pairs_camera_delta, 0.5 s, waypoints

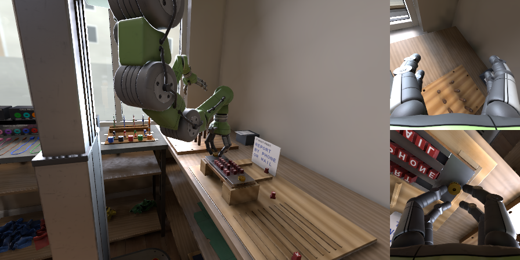R 104 102 840, -5 96 27, -84 -19 51, 28, tips 19 -22 146, 18 22 146, -18 16 145, -18 -16 144. L 3 -281 1253, 32 42 85, 95 -13 -30, 126, tips 18 74 147, 18 -74 147, -18 -74 147, -18 74 147. Base. Camera 425, 5 -96 -27

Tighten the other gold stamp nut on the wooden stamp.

R: position x=-18 y=-1 z=+0 rotation rx=+3.5 ry=-60.9 rz=-17.4 grip=-1 thumb thumb_x=+0 thumb_y=+0 thumb_z=+0 index index_x=+0 index_y=+0 index_z=+0 middle middle_x=+0 middle_y=+6 middle_z=+2 ring ring_x=+0 ring_y=-5 ring_z=+2 | L: position x=+0 y=+0 z=+0 rotation rx=-0.1 ry=+0.0 rz=+0.0 | base forward=+0 left=+0 turn_left=+0.0
